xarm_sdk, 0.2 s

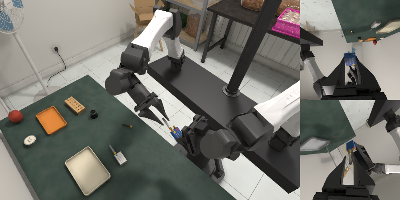R 430 15 217, -12 90 -43, -82 16 55, 22. L 409 87 176, 14 -89 -44, 99 16 -2, 29. Camera 706 284 741, -42 -53 -74, -79 61 1
right.set_servo_cartesian([429.8, 15.0, 217.0, 128.0, 45.8, -143.4])
right.set_gripper_position(253)
left.set_servo_cartesian([409.4, 87.0, 176.4, -177.4, 64.1, 101.6])
left.set_gripper_position(327)

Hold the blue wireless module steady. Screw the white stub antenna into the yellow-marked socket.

right.set_servo_cartesian([429.5, 15.2, 215.7, 145.3, 62.5, -116.4])
right.set_gripper_position(248)
left.set_gripper_position(277)
